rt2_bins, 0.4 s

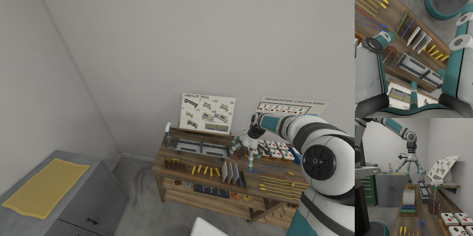R 588 79 305, 0 0 -100, 0 100 0, 131, tips 0 -74 147, 113 -37 129, 43 59 147, -43 59 147, -113 -37 129. Base. Head 28 39. Camera 18 228 918, 68 37 -63, 48 -88 0

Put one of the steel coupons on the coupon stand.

0 89 177 148 139 128 145 89 128 135 128 128 128 128 121 120 128 134 120 128 128 128 128 128 128 128 128 128
